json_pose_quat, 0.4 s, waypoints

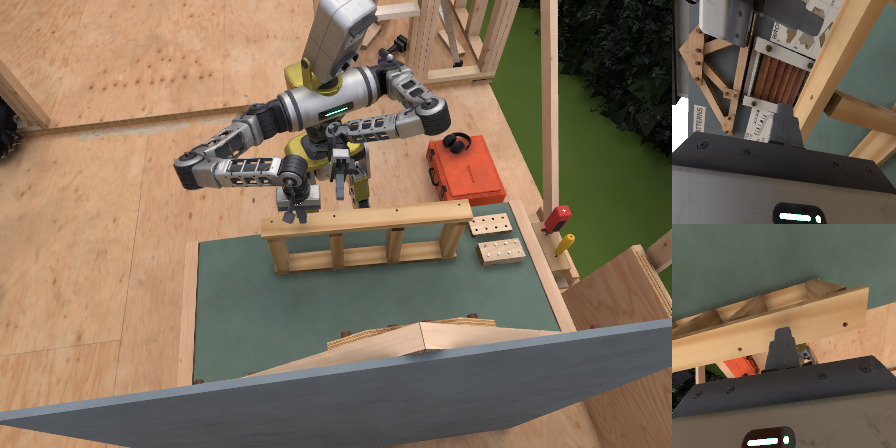R 396 -233 312, 1 0 -100, -38 -93 0, 0. L 376 -109 319, 91 -38 -13, -17 -7 -98, 0. Base. Camera 1029 -374 1317, -49 18 -85, 41 91 -4
{"right": {"position": [0.396, -0.233, 0.312], "rotation": [0.001, -0.981, 0.192, -0.004], "gripper": 0.000}, "left": {"position": [0.376, -0.109, 0.319], "rotation": [0.328, -0.457, 0.597, -0.572], "gripper": 0.000}, "base": [0.000, 0.000, 0.000]}

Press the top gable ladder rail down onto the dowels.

{"right": {"position": [0.386, -0.252, 0.302], "rotation": [-0.003, -0.985, 0.174, -0.002]}, "left": {"position": [0.403, -0.070, 0.315], "rotation": [0.291, -0.587, 0.559, -0.508]}}
